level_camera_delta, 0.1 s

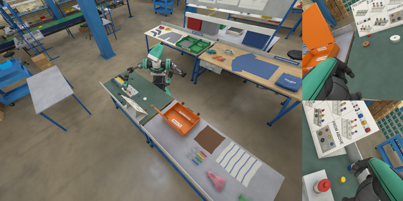R -589 1478 1488, -17 99 4, -24 0 -97, 58, tips 15 10 124, 24 83 125, 6 83 125, -10 40 66, -22 39 60. L 76 1473 1481, -20 98 -2, 36 9 93, 23, tips 15 -21 124, 15 -73 125, 6 -43 74, -10 -40 66, -21 -39 60. Base. Camera 1656, -9 78 62, 99 12 0

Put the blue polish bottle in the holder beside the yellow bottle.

R483500520500503500501t500500500i500500500m500500500r500500500l500500500 L500500499500500500499t500500500i500500500m500500500r500500499l500500499 B504505512
